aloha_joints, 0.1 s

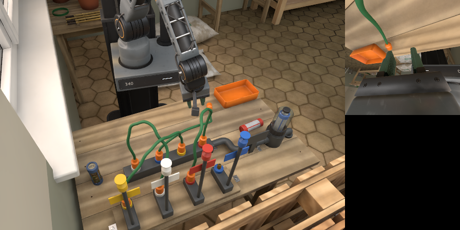R joints -20 25 113 18 50 12, 412 178 107, -20 18 -96, -9 -98 -17, 38. Torso joints 464. Base. Camera 1049 -69 752, -66 17 -73, 23 97 1
[-0.353, 0.440, 1.979, 0.317, 0.879, 0.203, 0.40, 0.464, 0.000, 0.000, 0.000]

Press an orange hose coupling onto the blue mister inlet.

[-0.479, 0.517, 1.910, 0.355, 0.970, 0.463, 0.40, 0.464, 0.000, 0.000, 0.000]
